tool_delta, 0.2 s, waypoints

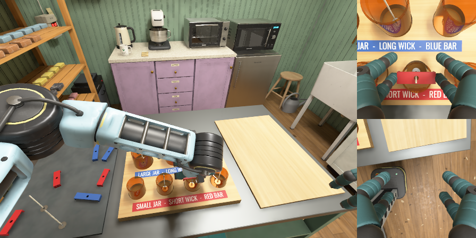R 370 315 160, 0 98 20, 100 0 0, 76, tips 19 -46 131, 19 46 131, -19 46 131, -19 -47 131. L 44 460 314, -6 90 43, 99 0 13, 56, tips 19 36 131, 19 -36 131, -19 -38 131, -19 37 131. Base. Camera 547, 0 62 78, 100 0 0

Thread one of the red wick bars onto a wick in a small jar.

R500500500500500500501t500500500i500501500m500501500 L500500500500500500515t500511501i500489501m500507500r500493500 B500500500
